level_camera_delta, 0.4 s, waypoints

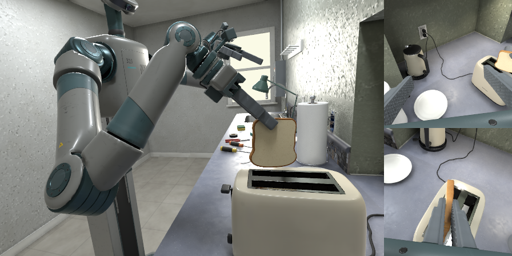R 168 99 468, 71 71 2, 4 -1 -100, 11. L 247 -82 892, 51 45 -73, -77 -12 -62, 128. Camera 1336, -2 20 98, 100 9 0

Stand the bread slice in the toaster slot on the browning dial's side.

R517500445500539500499 L500500500
